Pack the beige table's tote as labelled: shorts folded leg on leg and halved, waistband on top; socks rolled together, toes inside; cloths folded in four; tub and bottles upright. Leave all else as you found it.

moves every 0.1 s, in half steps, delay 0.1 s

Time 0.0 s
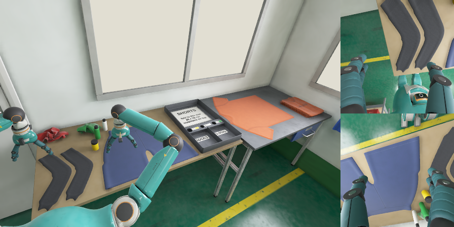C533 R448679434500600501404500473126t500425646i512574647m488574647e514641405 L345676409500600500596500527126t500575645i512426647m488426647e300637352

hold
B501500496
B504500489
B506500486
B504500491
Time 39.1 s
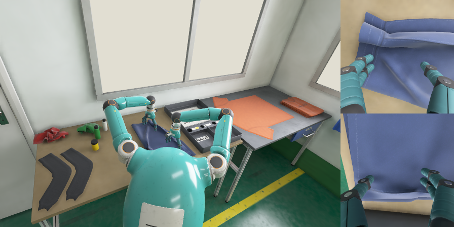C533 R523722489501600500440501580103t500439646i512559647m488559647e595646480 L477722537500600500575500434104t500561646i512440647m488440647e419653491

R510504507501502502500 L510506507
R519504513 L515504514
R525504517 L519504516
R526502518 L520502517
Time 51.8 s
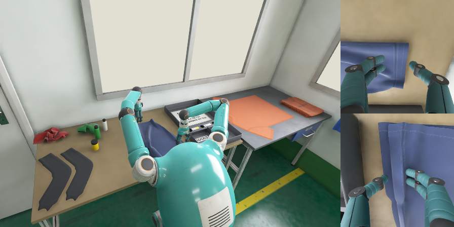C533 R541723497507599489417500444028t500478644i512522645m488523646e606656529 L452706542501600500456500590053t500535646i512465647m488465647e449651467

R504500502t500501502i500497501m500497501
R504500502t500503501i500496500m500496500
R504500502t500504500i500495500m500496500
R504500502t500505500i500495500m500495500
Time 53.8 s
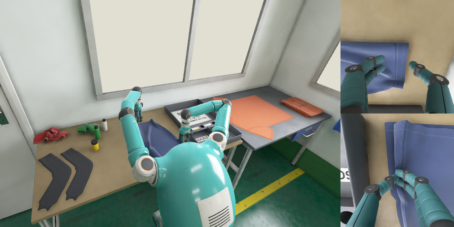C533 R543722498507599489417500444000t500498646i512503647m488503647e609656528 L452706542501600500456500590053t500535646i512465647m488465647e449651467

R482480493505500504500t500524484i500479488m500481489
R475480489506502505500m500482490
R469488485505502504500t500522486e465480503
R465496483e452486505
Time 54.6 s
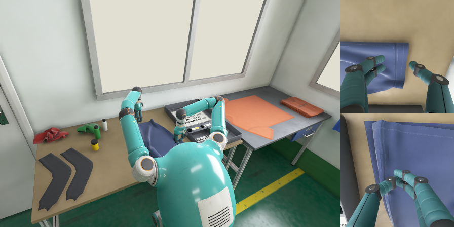C533 R530719492504600494417500445000t500501644i512501646m488501646e593653530 L452706542501600500456500590053t500535646i512465647m488465647e449651467

R481518491
R492514496t500494501i500503500m500503500
R499508498m500503500
Rt500495501m500502501
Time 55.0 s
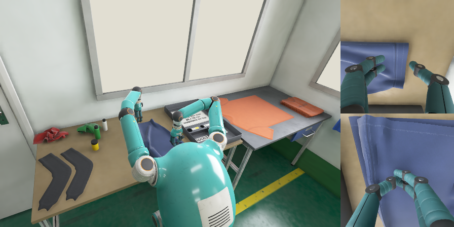C533 R527722491504600494417500445000t500498645i512502647m488503646e589654531 L452706542501600500456500590053t500535646i512465647m488465647e449651467

Rt500505497i500495497m500495498
Rt500508497i500494497m500493498
Rt500502499i500498499m500498499
Rt500499500i500501500m500501500
Rt500498500m500501500
hold
Rt500499500m500499500
Rt500501500
R500502500t500501500
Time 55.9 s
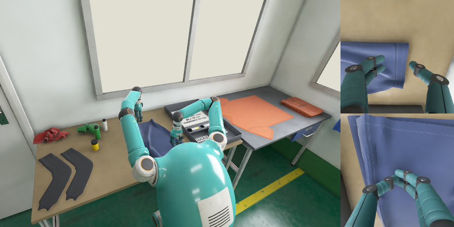C533 R527723491504600494417500445000t500496644i512503646m488503646e589654531 L452706542501600500456500590053t500535646i512465647m488465647e449651467

Rt500500499
Rt500499500m500500499
R500502500
hold
R500502500
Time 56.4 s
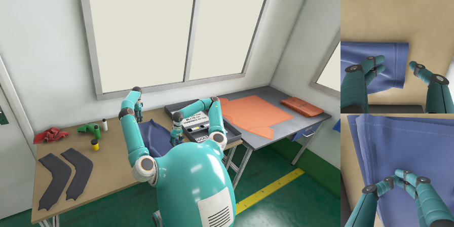C533 R527723491504600494417500445000t500496644i512503646m488503646e589655531 L452706542501600500456500590053t500535646i512465647m488465647e449651467

hold
R500502500
R503502500
R507502502
R509502506
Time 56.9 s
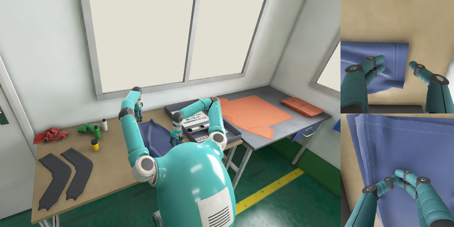C533 R528724491504600494417500445000t500496644i512503646m488503646e590655531 L452706542501600500456500590053t500535646i512465647m488465647e449651467

R512502506i500501500
R512500506
R510500507t500499500
R510502507
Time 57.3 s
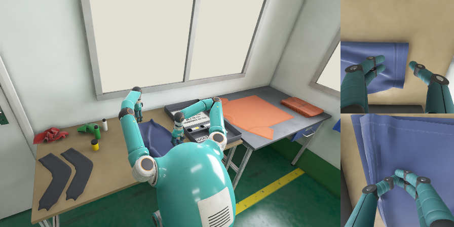C533 R530724492504600494417500445000t500496644i512504646m488503646e593655531 L452706542501600500456500590053t500535646i512465647m488465647e449651467

R512502506
R511502505m500501500
R509502506
R510502507t500504500i500496500m500499500
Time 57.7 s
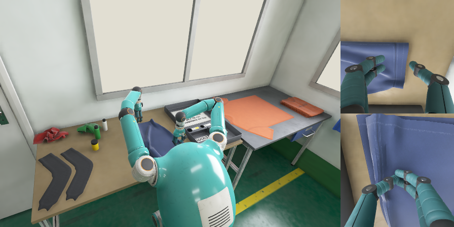C533 R532724493504600494417500445000t500496643i512503646m488504645e596656531 L452706542501600500456500590053t500535646i512465647m488465647e449651467

R512502506t500513495i500489496m500491497
R511500505t500520490i500482492m500485493
R512500506t500523487i500480490m500482491
R512502506
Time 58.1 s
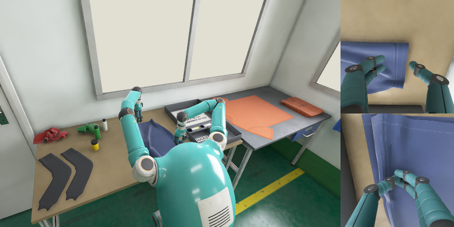C533 R535724495504600494417500445000t500500643i512501646m488502646e600656530 L452706542501600500456500590053t500535646i512465647m488465647e449651467

R509502506m500483491
R509502506
R512502506t500521487i500481490m500482491
R512502506
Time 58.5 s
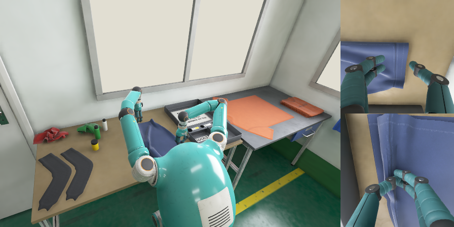C533 R538725496504600494417500445000t500501644i512501646m488502646e603657530 L452706542501600500456500590053t500535646i512465647m488465647e449651467

R510502507
R508502504
hold
hold
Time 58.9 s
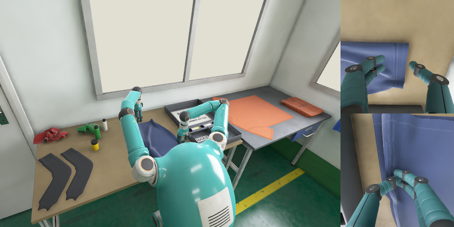C533 R539725497504600494417500445000t500501644i512501646m488502646e605657529 L452706542501600500456500590053t500535646i512465647m488465647e449651467

R500500500
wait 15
R500490500t500520488m500483491
R500476500t500513492i500487493m500489494
R498462504500498500500t500496499i500502498m500502499
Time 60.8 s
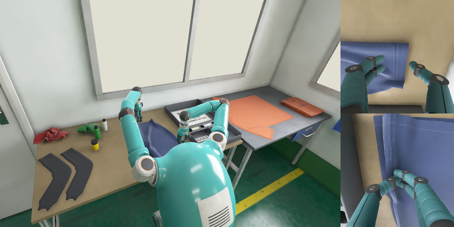C533 R539723497504600494417500445000t500501644i512501647m488502646e606656529 L452706542501600500456500590053t500535646i512465647m488465647e449651467

R496454505t500493501i500504500m500503500
R494450505501494502500t500485501i500513500m500512500
R492450506503488500500t500493502i500506501m500505501
R490452507503484500500t500487502i500512501m500512501
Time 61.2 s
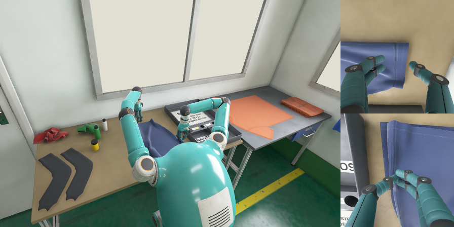C533 R538712498504600495420500440003t500489645i512509646m488509646e606652528 L452706542501600500456500590053t500535646i512465647m488465647e449651467

R486452508502484503500t500496500i500504500m500504500
R483454510502484503500t500488500i500512500m500512500e491478494
R479456513502482503500t500497500i500503500m500503500
R476456515502482503500t500490500i500510500m500510500
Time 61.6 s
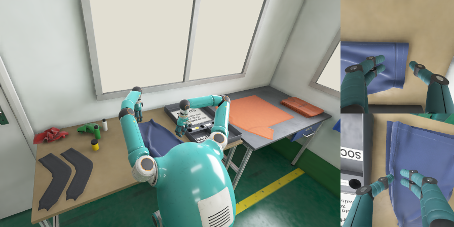C533 R534701501502600497428499430020t500481645i512518647m488518646e604648527 L452706542501600500456500590053t500535646i512465647m488465647e449651467

R476458515503484500500t500497500i500504500m500504500
R473460514504484502500t500489500i500511500m500511500
R473462514502484503500t500497500i500503500m500503500
R479472513501488502500t500492500i500508500m500508500
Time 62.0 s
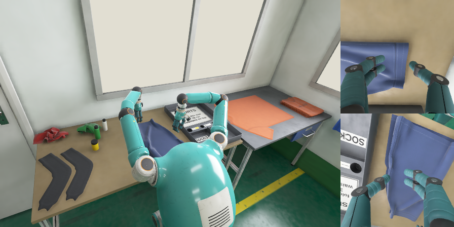C533 R529692504501600499437500422036t500473646i512526647m488526647e599646527 L452706542501600500456500590053t500535646i512465647m488465647e449651467

R486484508501494502500
Rt500496500
R498498501m500502500
hold
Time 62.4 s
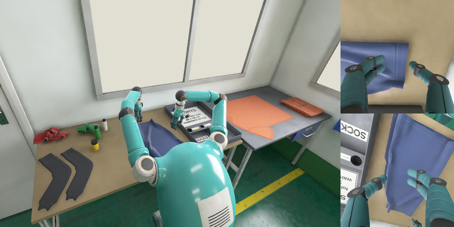C533 R527690505500600500440500420045t500469646i512531647m488530647e597645527 L452706542501600500456500590053t500535646i512465647m488465647e449651467

hold
R488502514500492500500 L497502500
R472502530500484500500t500499500i500501500m500501500 L496502501
R454504546500476500500e463506507 L491504501498498501500
R444506556500470500500t500498500m500502500e456508507 L491506501
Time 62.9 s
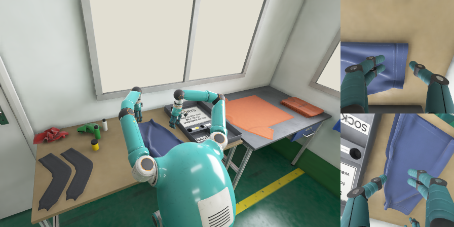C533 R521690511500600499449500414046t500468646i512531647m488531647e592646528 L451707542500600500456501590053t500535646i512465647m488465647e449651467

R440508561500468500500i500501500 L491506501500498500500
R440510561501466502500i500502500 L491506501
R441512558501466502500t500499500 L490506500500498500500
R443514557503466500500t500499500m500501500 L490508500
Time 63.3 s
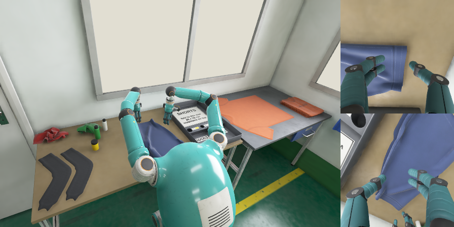C533 R507693526501600499475499403049t500467646i512533647m488532647e581650530 L449708542500600499454501589053t500535646i512465647m488465647e449652468

R443516557501466502500e447510499 L490508500501498502500
R443518554501468502500t500498500i500501500m500502500 L491506501
R443518551501468502500 L493506500500498500500
R445520550501466502500t500499500 L493508498
